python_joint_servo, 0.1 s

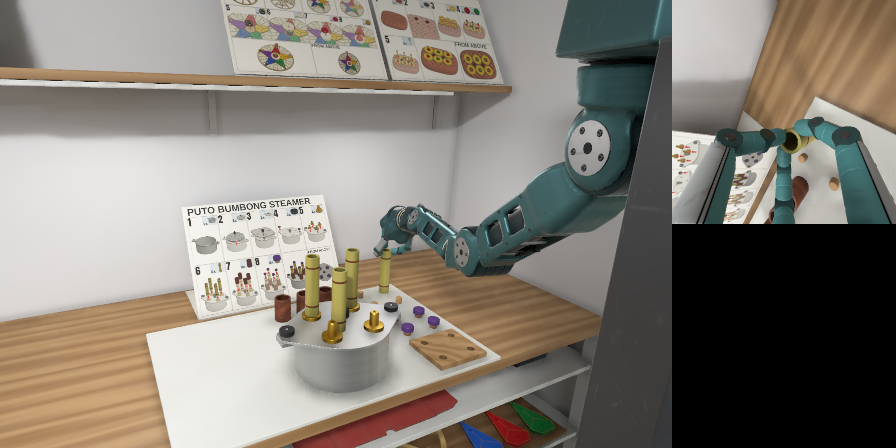R joints -10 45 48 28 -14 152, 793 154 146, 62 19 -77, -73 -22 -64, 18, tips 0 -6 145, 20 11 151, -19 11 152. Torso joints 704. Base. Camera -419 351 573, 96 -4 -28, -4 -100 2
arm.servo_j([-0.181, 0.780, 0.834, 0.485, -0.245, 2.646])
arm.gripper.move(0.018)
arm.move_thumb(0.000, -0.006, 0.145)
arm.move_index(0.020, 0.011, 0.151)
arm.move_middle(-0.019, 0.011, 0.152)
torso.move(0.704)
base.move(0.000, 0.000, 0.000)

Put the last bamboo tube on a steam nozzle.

arm.servo_j([-0.181, 0.775, 0.888, 0.408, -0.289, 2.726])
arm.gripper.move(0.006)
arm.move_thumb(0.000, -0.011, 0.148)
arm.move_index(0.005, 0.002, 0.144)
arm.move_middle(-0.004, 0.002, 0.145)
